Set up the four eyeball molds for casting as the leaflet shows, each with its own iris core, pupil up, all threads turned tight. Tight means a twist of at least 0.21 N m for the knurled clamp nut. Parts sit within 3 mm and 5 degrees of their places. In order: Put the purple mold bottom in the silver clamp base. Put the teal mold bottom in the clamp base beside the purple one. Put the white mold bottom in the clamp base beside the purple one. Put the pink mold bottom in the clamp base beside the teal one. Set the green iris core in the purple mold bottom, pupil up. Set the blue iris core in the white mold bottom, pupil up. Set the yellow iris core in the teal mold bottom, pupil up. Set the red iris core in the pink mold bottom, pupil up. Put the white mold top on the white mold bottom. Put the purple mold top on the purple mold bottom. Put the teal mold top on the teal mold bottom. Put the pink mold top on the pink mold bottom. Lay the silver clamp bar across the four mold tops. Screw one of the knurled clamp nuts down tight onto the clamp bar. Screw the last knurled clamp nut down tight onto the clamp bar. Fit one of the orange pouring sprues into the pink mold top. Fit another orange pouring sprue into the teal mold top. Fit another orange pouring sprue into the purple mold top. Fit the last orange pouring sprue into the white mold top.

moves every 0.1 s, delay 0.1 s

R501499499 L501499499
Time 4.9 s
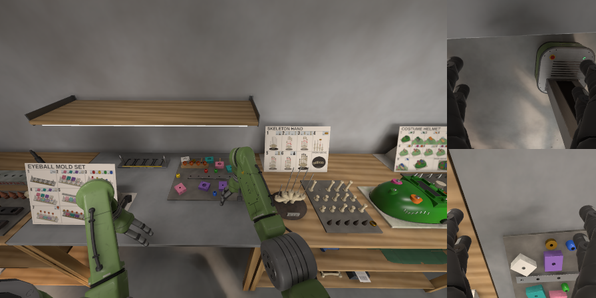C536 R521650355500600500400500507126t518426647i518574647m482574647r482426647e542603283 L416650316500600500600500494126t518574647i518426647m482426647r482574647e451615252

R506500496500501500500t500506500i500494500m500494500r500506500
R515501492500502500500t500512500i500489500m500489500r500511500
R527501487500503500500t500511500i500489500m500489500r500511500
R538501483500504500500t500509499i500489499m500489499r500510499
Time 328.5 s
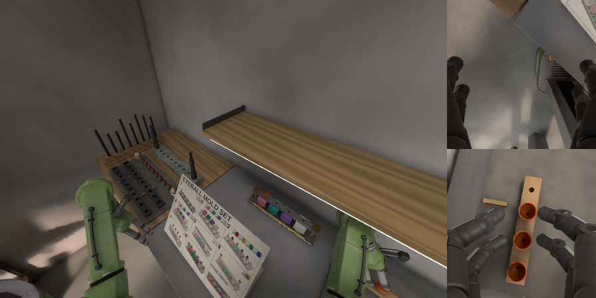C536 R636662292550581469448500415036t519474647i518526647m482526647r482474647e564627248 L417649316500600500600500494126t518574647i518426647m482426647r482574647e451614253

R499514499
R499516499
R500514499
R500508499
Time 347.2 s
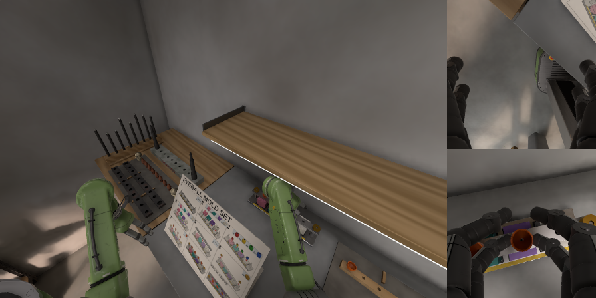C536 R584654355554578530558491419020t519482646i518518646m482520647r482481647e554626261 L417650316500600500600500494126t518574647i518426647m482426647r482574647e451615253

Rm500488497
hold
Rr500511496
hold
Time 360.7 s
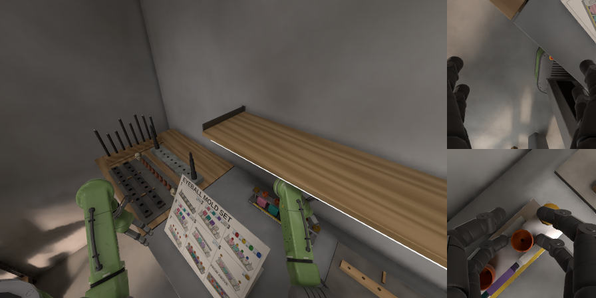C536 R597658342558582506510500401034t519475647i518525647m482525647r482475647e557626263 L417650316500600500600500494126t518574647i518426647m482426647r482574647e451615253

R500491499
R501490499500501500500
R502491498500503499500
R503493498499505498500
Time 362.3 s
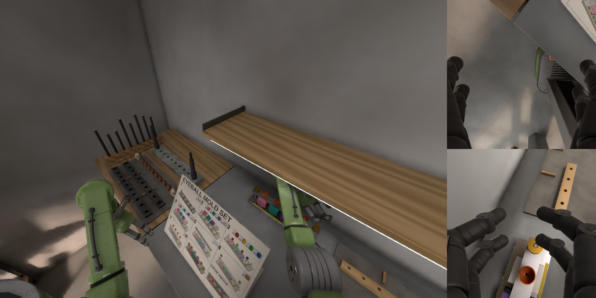C536 R607642338572562469461500408034t519475647i518525647m482525647r482475647e558612281 L417650316500600500600500494126t518574647i518426647m482426647r482574647e451615252

R502497498499502497500
R501498499500501499500
hold
hold
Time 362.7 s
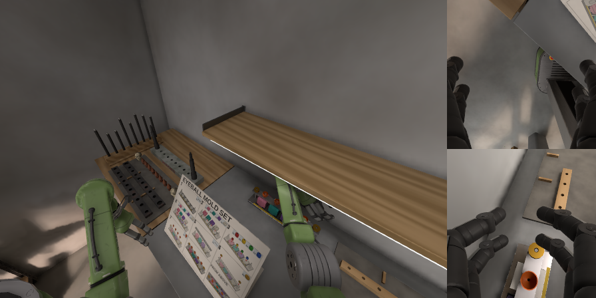C536 R608641338573560467459500409034t519475647i518525647m482525647r482475647e558611282 L417650316500600500600500494126t518574647i518426647m482426647r482574647e451615252

R507500493t500494500i500505500m500505500r500495500
R515500486t500489500i500511500m500511500r500489500
R523500477t500485500i500515500m500515500r500485500
R530499471i500511500
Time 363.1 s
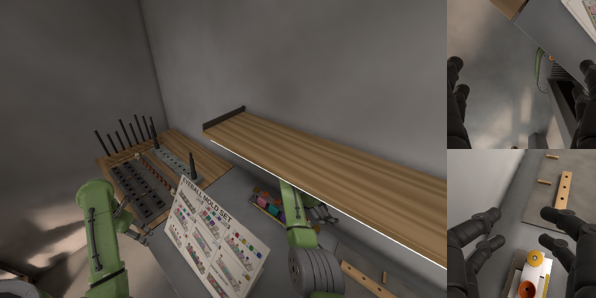C536 R613642333573560467459500409053t519465647i518534647m482534647r482466647e560613277 L417650315500600500600500494126t518574647i518426647m482426647r482574647e451615252

R535500467
R538500465
R539500464
R538499465
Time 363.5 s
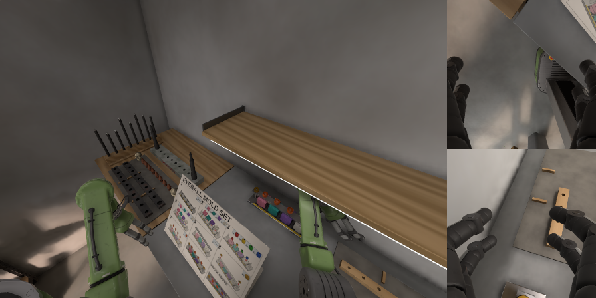C536 R629642319573560467459500409065t519459647i518540647m482540647r482460647e564619267 L416650316500600500600500494126t518574647i518426647m482426647r482574647e451615253

R538499465
R537500465
R534500467
R530500471
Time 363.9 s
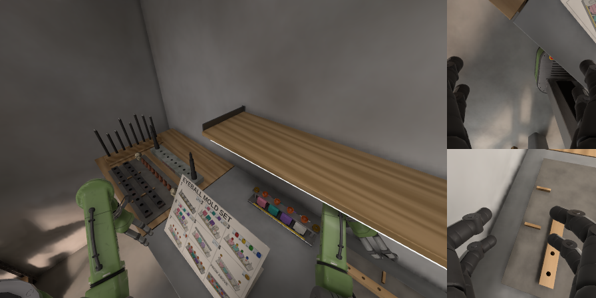C536 R644642306573560467459500409065t519459647i518540647m482540647r482460647e567623258 L416650316500600500600500494126t518574647i518426647m482426647r482574647e451615253

R523499478
R516499485
R507499492
R502500496
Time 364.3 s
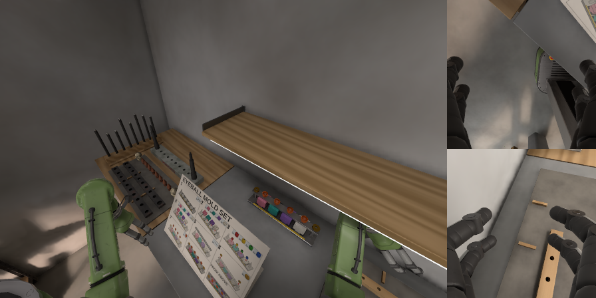C536 R652642299573560467459500409065t519459647i518540647m482540647r482460647e568624256 L416650316500600500600500494126t518574647i518426647m482426647r482574647e450615253

hold
hold
hold
hold
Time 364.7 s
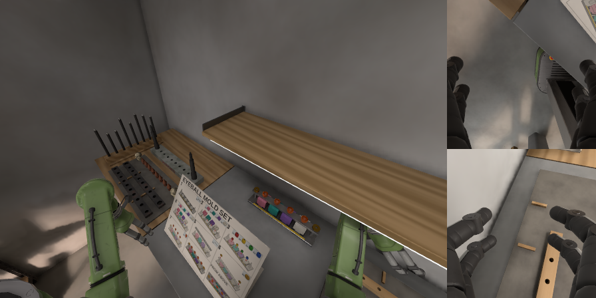C536 R652642299573560467459500409065t519459647i518540647m482540647r482460647e568624255 L417650316500600500600500494126t518574647i518426647m482426647r482574647e451615253

hold
hold
hold
hold
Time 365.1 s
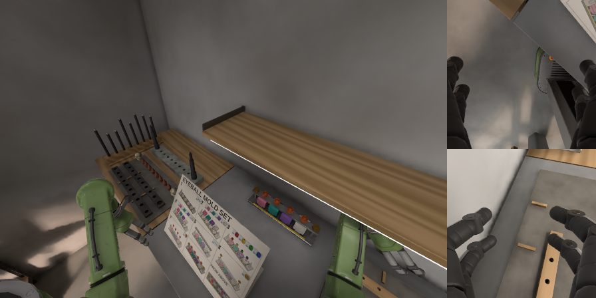C536 R652642299573560467459500409065t519459647i518540647m482540647r482460647e568624255 L416650316500600500600500494126t518574647i518426647m482426647r482574647e451615253

done
